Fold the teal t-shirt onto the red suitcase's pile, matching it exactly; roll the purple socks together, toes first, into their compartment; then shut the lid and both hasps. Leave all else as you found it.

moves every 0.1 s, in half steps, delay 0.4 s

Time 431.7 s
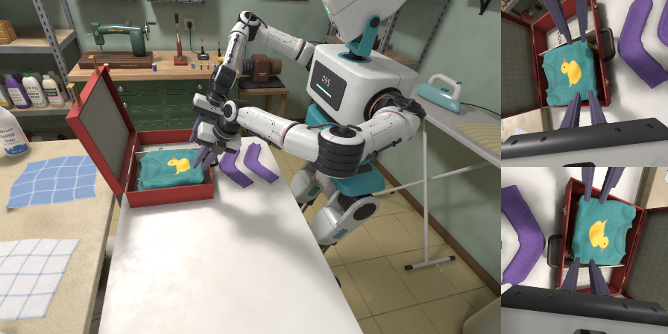C539 R459646458459591490412458479023e505560534 L467646423455587518589542520017e549577356

R459502493497498506500 L459502489502502508500
R462502494496498505496 L462502490501502506497
R462502494 L465502490501502506500
R464502493498500504500 L466502492
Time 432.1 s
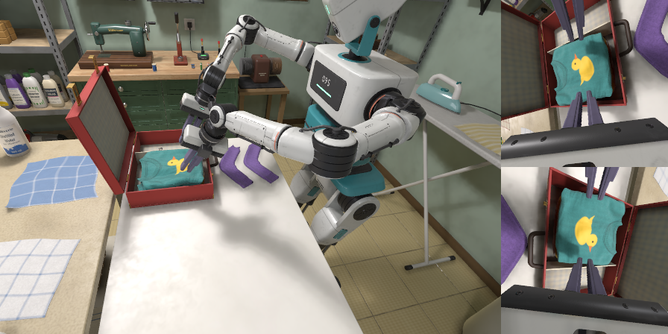C539 R449646457457589487413455480013e504563533 L457646420451585520587545520012e547579358

R466502492496500505500 L467504491503500505500
R467502496496498505493e497506490 L468502493503502505493
R470504496496498505500 L470504492501502506500
R472502495497498506500 L471504494501502506500
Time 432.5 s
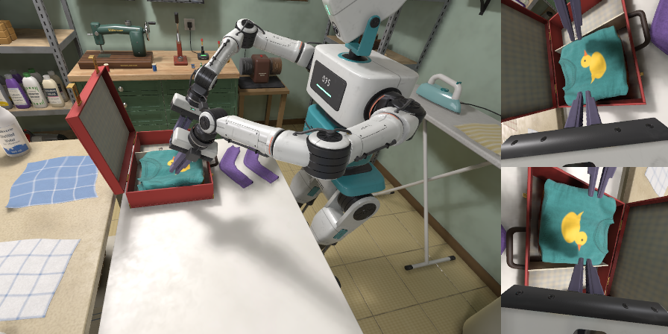C539 R440647456454587484415452480007e502566531 L449646418448582522585549519008e545582360

R474504494 L474504494501502506500
R477504492498500504500 L476504495503500505500
R478510494 L477510497502500503500
R479514496498500501500 L478514499
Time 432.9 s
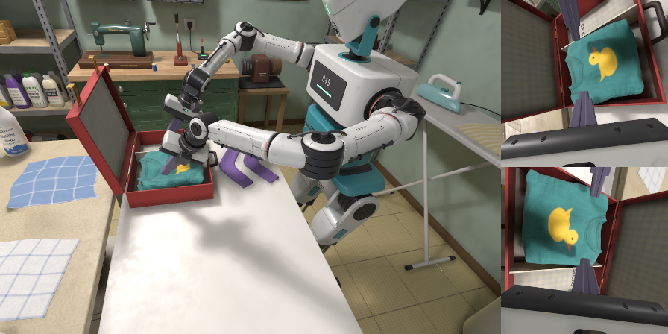C539 R433647454452586482416449481000e502568529 L442647416445580524584551519000e543585363

R480520493 L479518500
R483522494 L481520499
R488522495 L486520499
R492522498 L490518499
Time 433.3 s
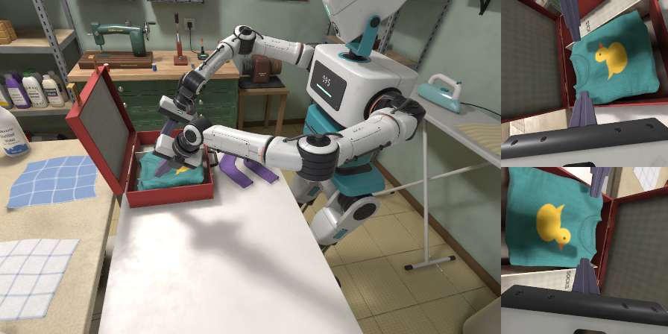C539 R427648453449584480418446481000e501571527 L436648415443578525582554519000e542587365

R496518498 L496518500
R499516498 L500516500
R498514501 L501514497
R498514501 L499512498
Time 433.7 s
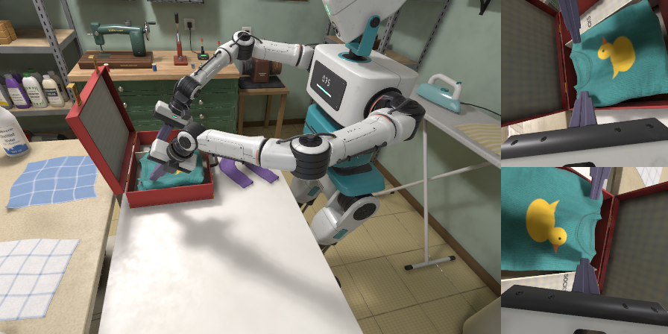C539 R424653452450584480418446481000e501575524 L432653415443578525582554519000e540590369

R500512500 L500512500
R503512501 L501512502
R501510502 L500512500
R500508500 L500510500
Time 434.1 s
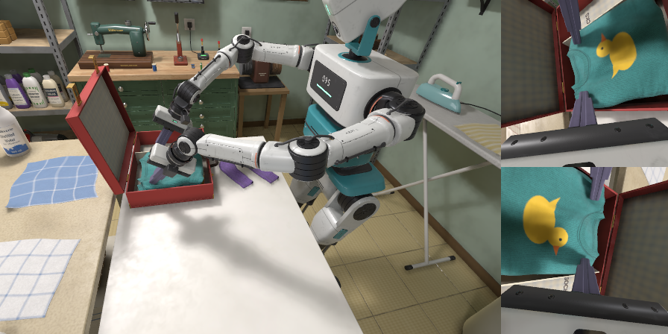C539 R423657452449584480418446481000e500578523 L432656415443578525582554519000e540592370

R500506500
hold
R500502500
hold
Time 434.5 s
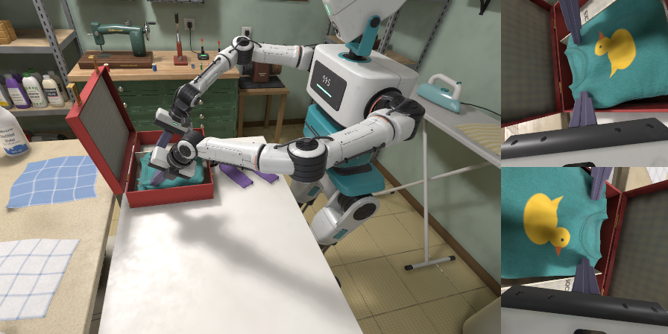C539 R423659452449584480418446481000e500579523 L432659415442578525582554519000e539594371

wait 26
R500504500 L500504500
R500506500 L500506500
R500508500 L500508500
R500510500500500500500 L500510500
hold
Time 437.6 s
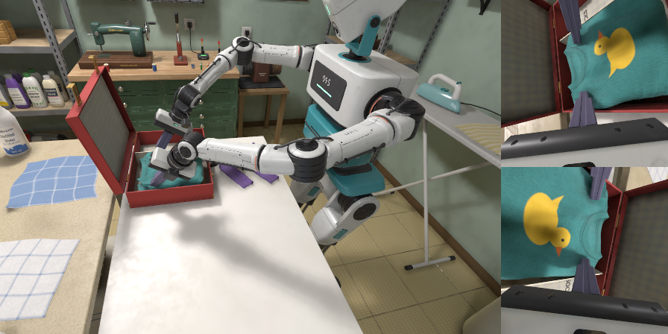C539 R423660452449584480418446481000e500580522 L432659415442578525582555519000e539594371

hold
hold
R501508497 L499510503
R500508493e501496490 L498510508
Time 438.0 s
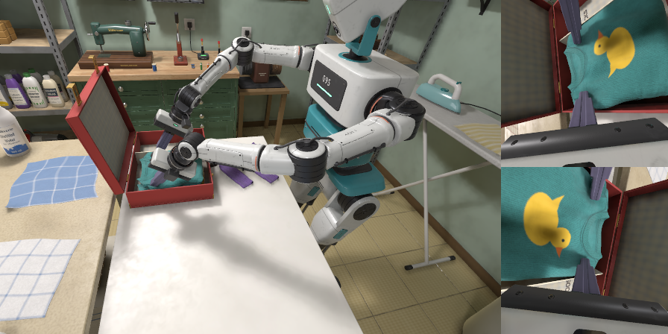C539 R423660452449583479418445481000e500580522 L432659415442577525581555519000e539594371

R503508489 L497508511
R504508486 L496508514
R502508487 L497510515
R504508486 L497508515
R504508486 L497508515
R504508486 L497508515
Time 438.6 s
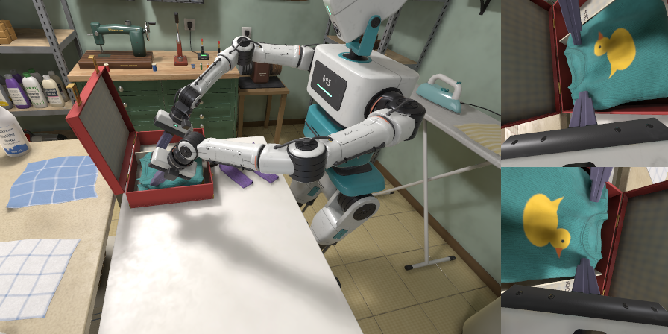C539 R423660451449583480418445482000e500579521 L431659415442578525581555519000e539594371

R504508486 L497508515
R504508486 L498510517
R503508485 L498510517
R503508485 L497508518
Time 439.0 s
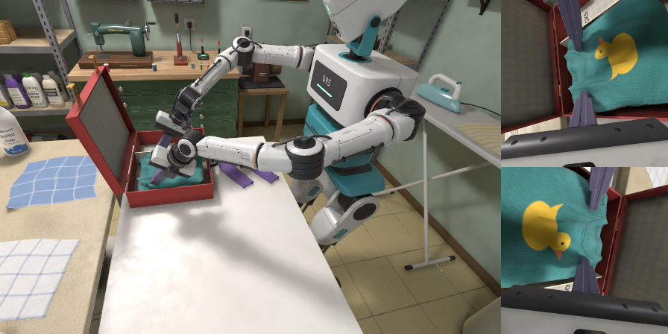C539 R424660449449583480418445481000e500579519 L431659417442578525582555519000e538594373

R504508486 L497508518
R504508486 L497508515
hold
hold
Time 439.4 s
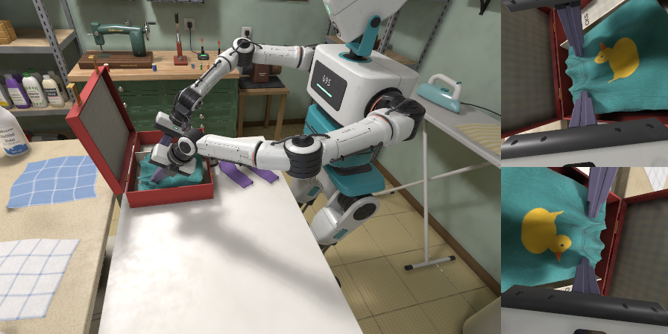C539 R424660447449583480418445481000e500580518 L430659419442578525581555519000e538594374

hold
hold
hold
hold
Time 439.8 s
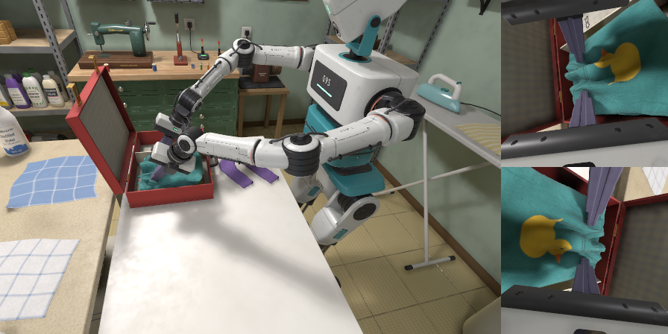C539 R424660445449583480418445481000e501580516 L430659421442578525582555519000e537594376

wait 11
R502502496 L500502504
R502494496 L500494504
R500486500 L501488502
R499480503 L502482499
R500478504 L501478495
R502478508 L503478494
R503478514 L508478491
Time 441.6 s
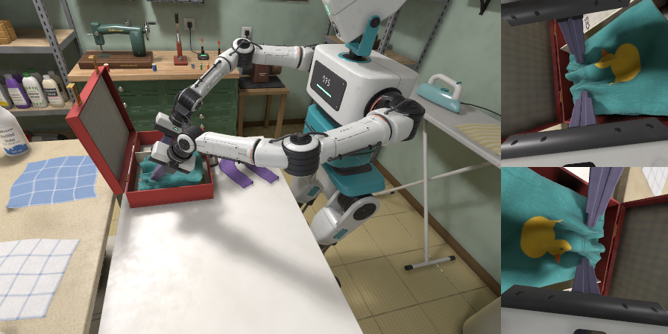C539 R425659445449584480418446481000e501579517 L430659422443578525582554519000e537594376

R505476518 L513476490
R509476520 L516476488
R511476524e503476530 L520476486
R515474526e504472532 L523474484
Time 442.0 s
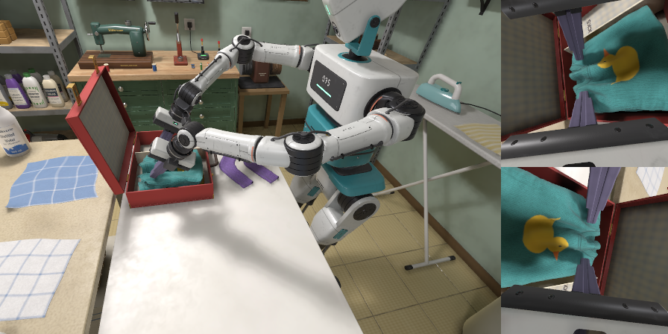C539 R425654446449584480418446481000e501577519 L431654420443578525582554519000e538591374

R516472528e506474535 L526474485
R516472532e508476539 L530474483
R516472532 L527474482e521478467
R512484521 L517484490e512484481
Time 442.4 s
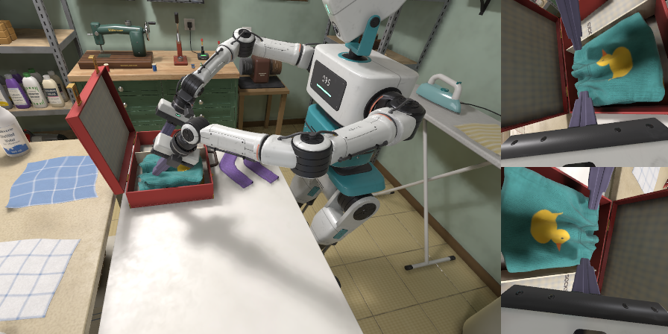C539 R427649451449584480418446481000e501573525 L435649418442578525582555519000e540588368

Le504494495
R500502500 L500502500
L499502498
R500502496
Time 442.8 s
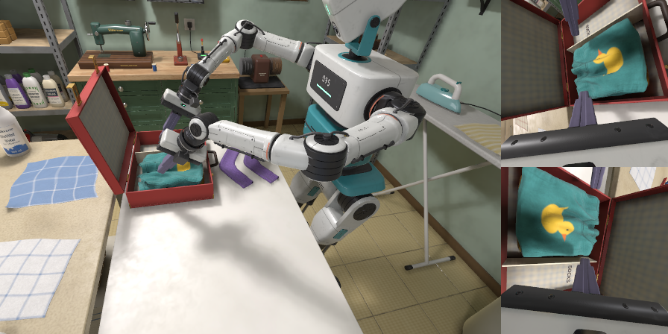C539 R431643458449583479418445481000e503567533 L441643414442578525582555519000e545584361

R490512483
R481524467
R479528464
R480526465
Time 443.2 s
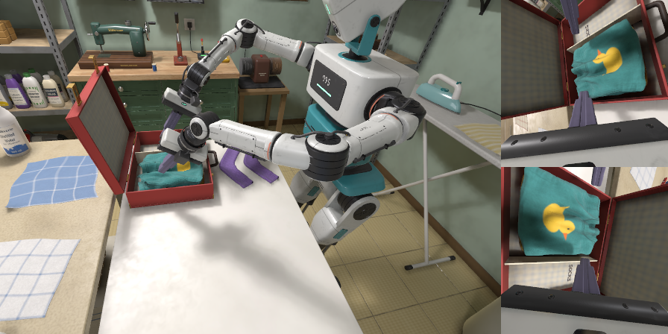C539 R431643458449584480418446481000e503566534 L441643414443578525582554519000e545583360

R481526471
R483526475
R487522482
R493520488
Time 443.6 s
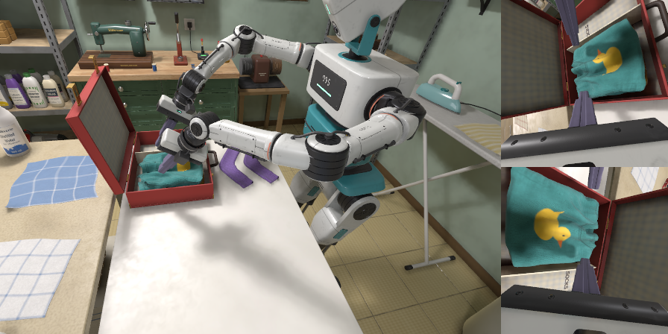C539 R427648451449584480418446481000e501570527 L441643414443578525582554519000e545583360

R495520496
R497520499
R497520499
R499520498
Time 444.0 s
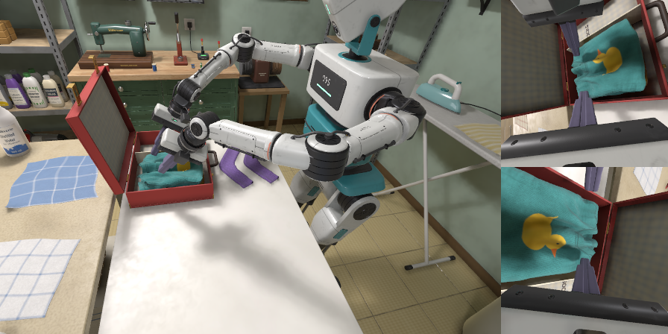C539 R424653447449584480418446481000e501576519 L441643414443578525582554519000e545583361

R500518500
R498514501
R498510501
R500508500
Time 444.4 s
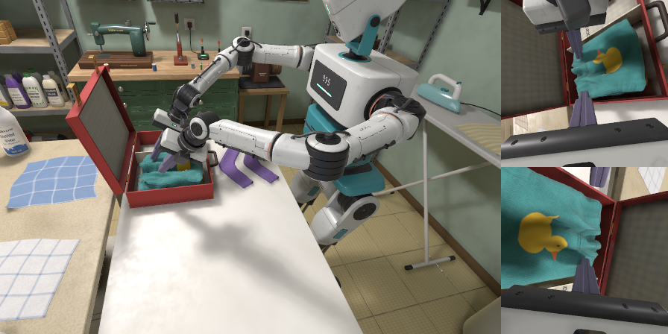C539 R424657446449584480418446481000e500579518 L441643414443578525582554519000e545583361

R501506502
R499504503
R499504505
R499504510
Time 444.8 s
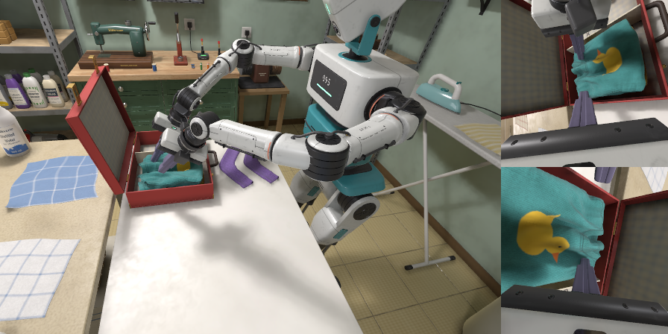C539 R423660446449584479418446481000e500580517 L441643414443578525582554519000e545583360

R498504513
R496504514
R496504514
R496504514
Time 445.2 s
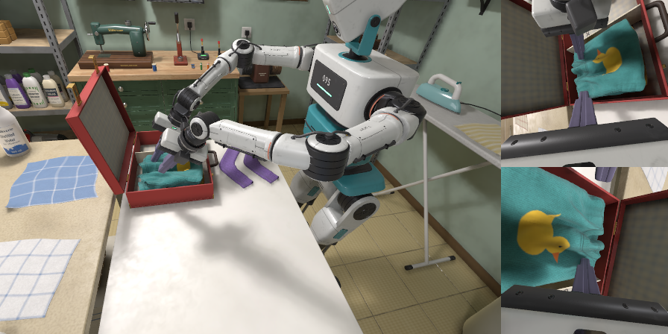C539 R423660446449583479418445481000e500580518 L441643414443578525582554519000e545583360

R499504510
hold
hold
hold
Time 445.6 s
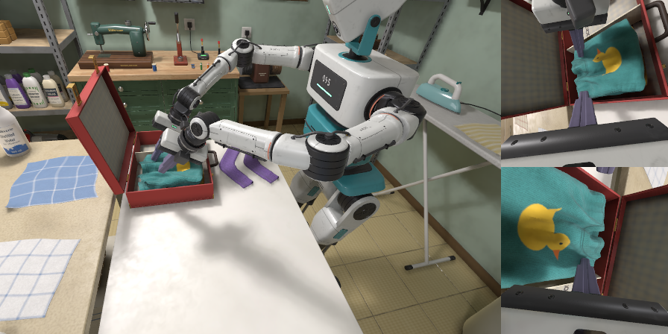C539 R423660449449583479418445481000e500580520 L441643414443578525582554519000e545583360

R500494500e501492497
R500484500e502484499
R499478498
R502474499
R505472504502500496500
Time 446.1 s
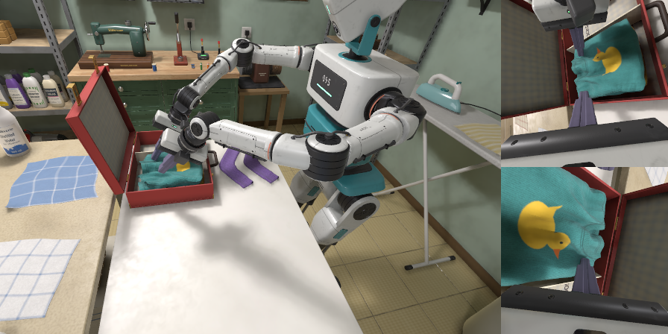C539 R423660449449583479418445481000e500580520 L441643414443578525582554519000e545583360

R508472509504502495500
R513472518506502494500
R520472528506502494500
R528470537505502493500
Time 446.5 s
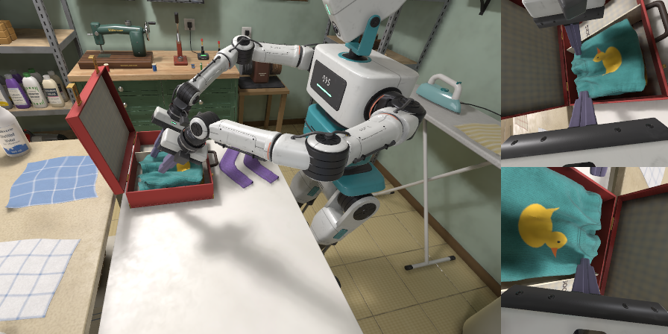C539 R423656449449584480418446481000e500577521 L441643414443578525582554519000e545583360

R534468543505502493500
R538466550505502493500e511462547
R542466557506502494500e514462552
R547466563508502493500e519466561
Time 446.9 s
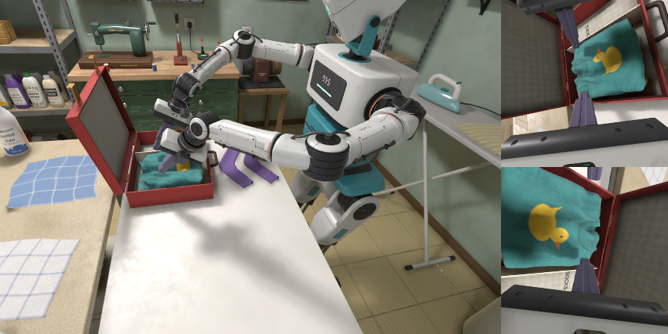C539 R426650453452586484416450480000e501573523 L441643414443578525582554519000e545583360

R548468564505504493500e519470558
R530480540503502494500e514482536
R511494515e504492507
R500500500502500499500e501496497
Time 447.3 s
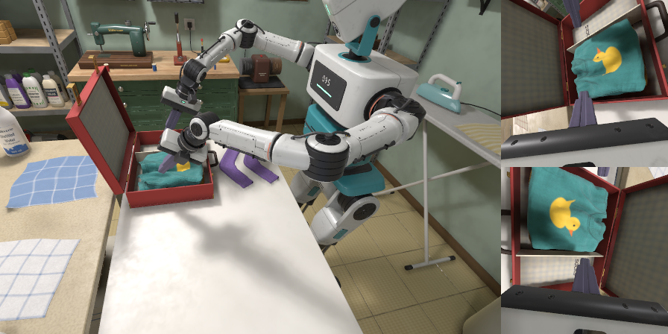C539 R434642464456589487413454480000e503565534 L441643414443578525582554519000e545583360

Re499500498
hold
hold
R510502506503494498510 L520500502503488494510
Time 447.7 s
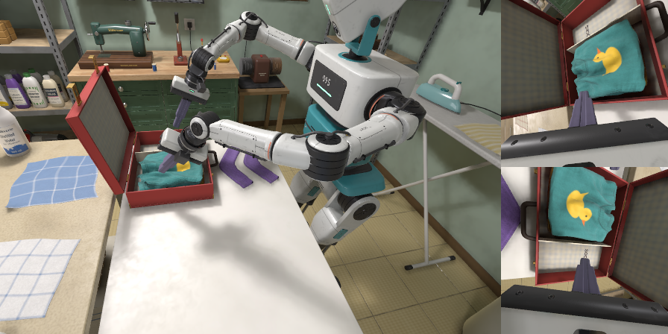C539 R441638473459591490412458480000e506561543 L441643414443578525582554519000e545583360

R522502510504488495507 L538498506506476487507
R530500513506484494500 L545496506505472485500
R530500513506484494509 L545498506505472485509
R528502512506484494500 L543500507507472484500
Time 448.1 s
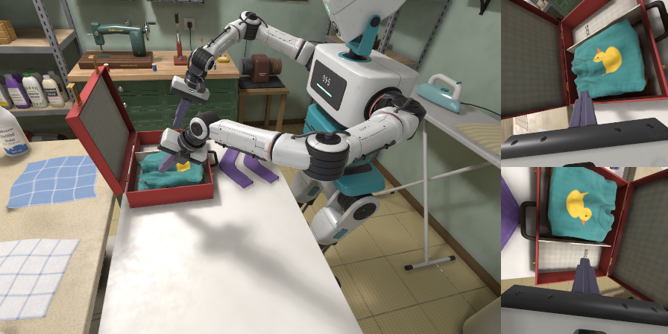C539 R440638473459591491412458480000e506561542 L441643414443578525582554519000e545583360

R529502514506486494506 L544500509507472484510
R529502514506486494500 L544500509507472484500
R528502512506484494500 L543500507507472484513
R528502512506484494500 L542500508507472484500
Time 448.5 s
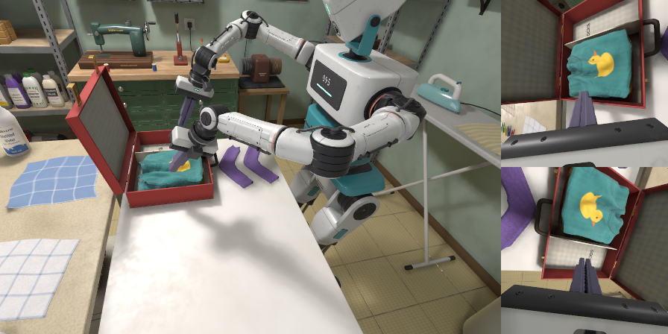C539 R446638475463592490413462468004e507561546 L450642416446582518581545537000e546579359

R528502512506486494505e508492509 L541500511507474484500
R528502512506486494500 L540500509505474485500e494484510
R528504509508484493500 L540500509505472485505
R527504510508484493500 L538502510507472484500
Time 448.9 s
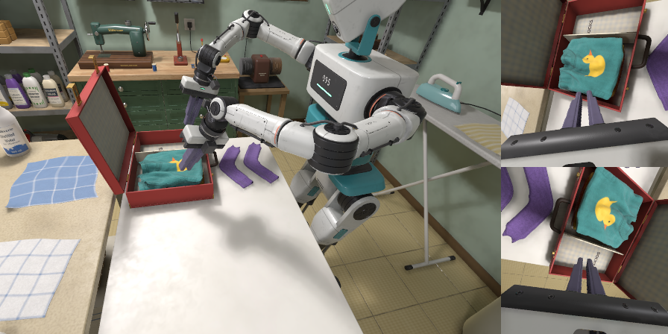C539 R452638478468594491416467457010e508561550 L460642417453587512576533556013e547577359

R527504510506484494505 L538502510507472484500
R527502510506486494500 L537500509507472484500
R528502509506486494500 L538500510507472484505
R528502509506484494500 L535502510507474484500
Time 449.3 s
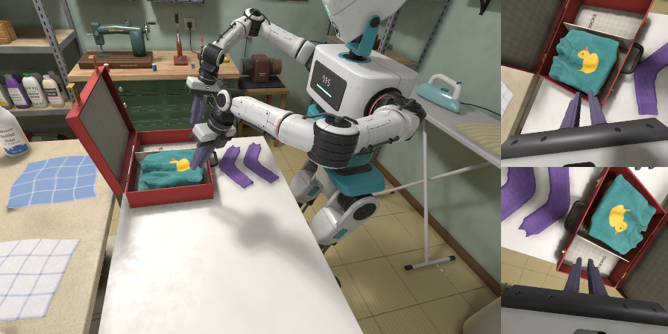C539 R458639481473596492420473446015e510559552 L468642419460591507565523573018e546574360

R527502510506484494505 L534502511506474483500
R527504507506486494500 L534502511504472484500
R527504507506486494500 L534502511505472485503
R527504507506484494500 L531502510506472490500
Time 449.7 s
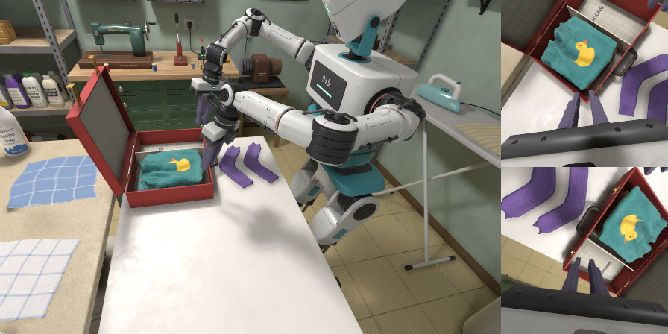C539 R464640483478597494426479436020e511560554 L477642422470595505550511586023e546573361

R526504506503484494500 L530502508502472492500
R526508506501486495500e504498507 L528504509501472495500
R526510506502486496503 L527506510501472495500
R526510506502486496500 L527508510501472495500
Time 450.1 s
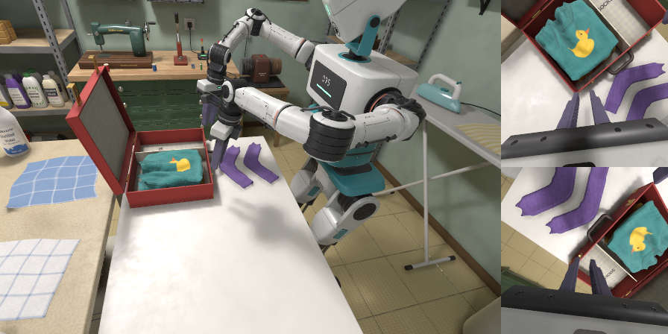C539 R470640485482598496433485427025e511560556 L484643424480598504532502595026e545572363

R526512506501486495500 L527508510500472493503
R526512506503486494500 L528510512500470493500
R526514506503486494504 L526512513501470495500
R526516506502486496500 L525514511501472495500
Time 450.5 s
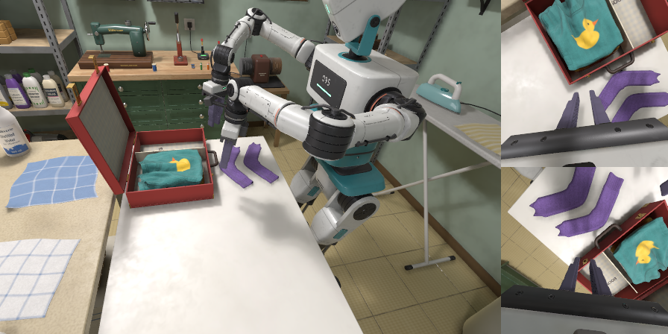C539 R476642486486599496442489419025e512560557 L490644426484599502510499599026e544572363

R526516506502486496500 L525514511501472495500e494498510
R526518506501484495500 L523514512503472494500e497496506
R526518506501486495500 L523514512503472494500e495502507
R525518507501486495500 L521516513501470495500
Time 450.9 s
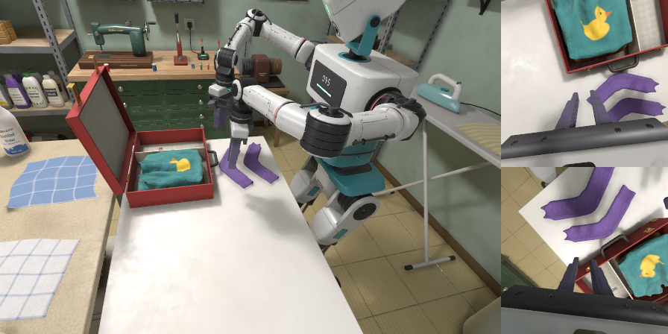C539 R482644488491600497451493413029e512561559 L496646429488599500488498599029e543572365

R524520505502486496503 L521518513501470495503
R524520505502486496500 L521518513500472493500
R524520505504484495500 L520518514500472493500
R525520507503484494500 L517518513501472495500
